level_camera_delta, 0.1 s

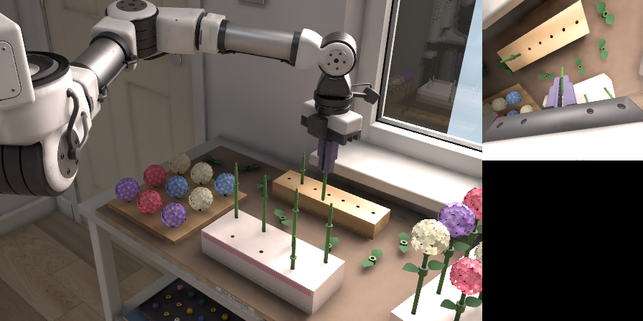R 166 485 860, 0 100 2, 60 1 -80, 5. Base. Camera 1408, 0 48 88, 100 0 0

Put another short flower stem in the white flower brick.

R462492461499500500495
